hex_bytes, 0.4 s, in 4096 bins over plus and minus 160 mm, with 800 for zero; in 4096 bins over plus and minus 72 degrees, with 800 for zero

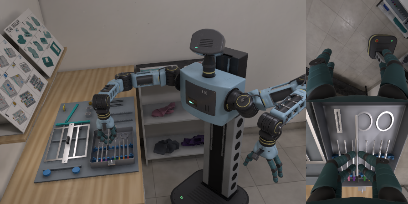R -283 906 1177, 0 100 1, 100 0 9, 3, tips 19 -10 131, 19 9 131, -19 9 131, -19 -10 131. L 384 869 884, 0 100 0, -67 0 74, 112, tips 19 66 131, 19 -66 131, -19 -66 131, -19 66 131. Base. Camera 980, -3 51 86, 100 6 0

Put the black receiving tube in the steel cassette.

6B783A88980280680DFFF8008008008008008008008008008008008008007F5805800800800000800800800800800800800800800800800800800800800
